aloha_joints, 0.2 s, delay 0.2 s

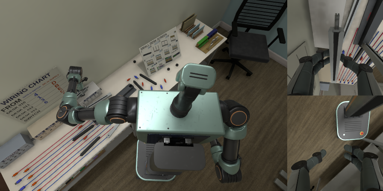R joints -49 9 120 9 -74 -85, 130 -256 33, -5 4 -100, 2 100 4, 45, tips 0 -31 145, 12 30 146, -12 30 146. L joints -4 61 84 49 -94 45, 347 624 192, -21 20 -96, -64 -77 -2, 18, tips 0 18 144, 12 -17 146, -12 -17 146. Torso joints 828. Base. Camera -170 125 1271, 44 2 -90, 4 -100 0
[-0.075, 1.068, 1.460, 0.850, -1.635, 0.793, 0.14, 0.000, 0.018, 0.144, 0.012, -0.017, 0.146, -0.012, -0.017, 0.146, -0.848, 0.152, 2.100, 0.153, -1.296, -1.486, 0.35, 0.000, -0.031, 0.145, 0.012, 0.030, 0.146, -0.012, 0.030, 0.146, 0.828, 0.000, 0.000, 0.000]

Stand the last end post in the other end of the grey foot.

[-0.261, 1.236, 1.629, 1.189, -1.343, 0.942, 0.02, 0.000, -0.012, 0.128, 0.012, 0.007, 0.135, -0.012, 0.009, 0.135, -0.847, 0.154, 2.099, 0.154, -1.296, -1.486, 0.36, 0.000, -0.032, 0.145, 0.012, 0.031, 0.146, -0.012, 0.031, 0.146, 0.828, 0.000, 0.000, 0.000]
